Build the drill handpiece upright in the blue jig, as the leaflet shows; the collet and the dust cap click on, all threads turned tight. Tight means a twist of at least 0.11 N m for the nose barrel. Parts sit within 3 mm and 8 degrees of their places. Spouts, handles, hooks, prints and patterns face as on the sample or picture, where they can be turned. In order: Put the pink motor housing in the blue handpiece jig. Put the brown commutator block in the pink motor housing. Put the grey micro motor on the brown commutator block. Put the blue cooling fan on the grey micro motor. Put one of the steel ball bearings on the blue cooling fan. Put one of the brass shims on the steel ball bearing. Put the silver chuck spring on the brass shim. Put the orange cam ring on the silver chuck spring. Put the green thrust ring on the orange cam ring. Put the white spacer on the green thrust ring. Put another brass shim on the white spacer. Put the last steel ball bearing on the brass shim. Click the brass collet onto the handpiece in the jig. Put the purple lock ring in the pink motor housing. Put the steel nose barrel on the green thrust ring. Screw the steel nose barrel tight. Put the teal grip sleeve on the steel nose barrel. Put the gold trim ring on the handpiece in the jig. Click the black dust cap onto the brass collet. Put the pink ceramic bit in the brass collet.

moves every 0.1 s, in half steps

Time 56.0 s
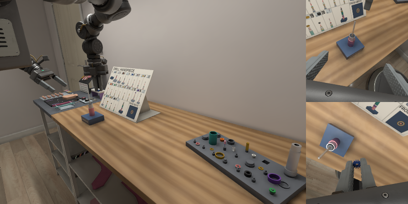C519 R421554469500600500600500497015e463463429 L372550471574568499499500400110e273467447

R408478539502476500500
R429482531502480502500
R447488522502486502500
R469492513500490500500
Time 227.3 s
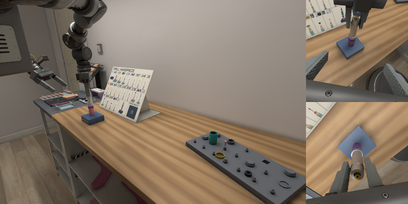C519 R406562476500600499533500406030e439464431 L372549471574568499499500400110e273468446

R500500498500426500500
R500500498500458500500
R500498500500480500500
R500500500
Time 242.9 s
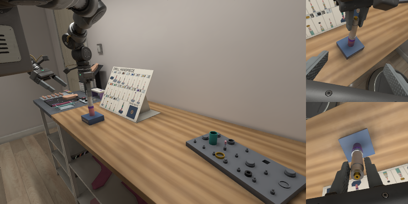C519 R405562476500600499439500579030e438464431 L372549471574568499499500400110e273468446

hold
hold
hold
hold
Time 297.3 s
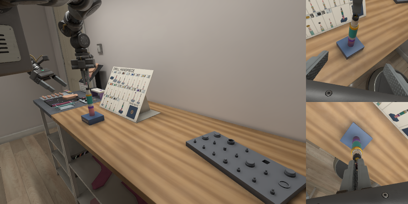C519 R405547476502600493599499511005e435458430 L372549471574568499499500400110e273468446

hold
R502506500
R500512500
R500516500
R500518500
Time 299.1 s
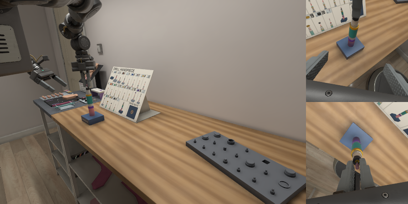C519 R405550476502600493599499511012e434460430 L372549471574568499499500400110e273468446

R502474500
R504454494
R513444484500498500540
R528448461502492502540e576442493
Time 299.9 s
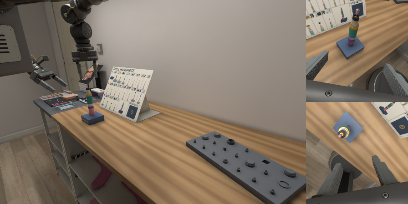C519 R416537462501600498598500520067e460446427 L372549471574568499499500400110e273468446

R534498451502490500500
R519500469502494500500
R511500482
R504500492
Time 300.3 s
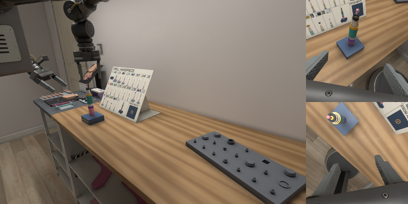C519 R421536455500600500597500525070e469445424 L372549471574568499499500400110e273468446

hold
hold
hold
hold
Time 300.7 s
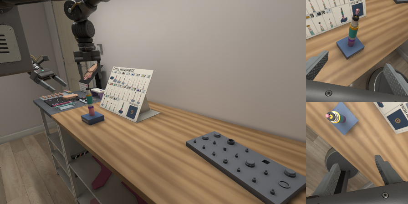C519 R421536454500600500597500525070e469445424 L372549471574568499499500400110e273468446

hold
hold
hold
hold
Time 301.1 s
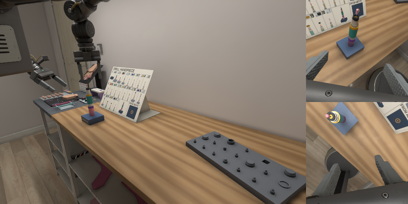C519 R421536454500600500597500525070e469445424 L372549471574568499499500400110e273468446

hold
hold
hold
hold
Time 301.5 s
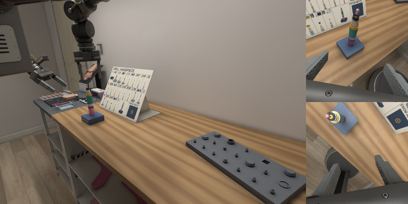C519 R421536454500600500597500525070e469445424 L372549471574568499499500400110e273468446

done
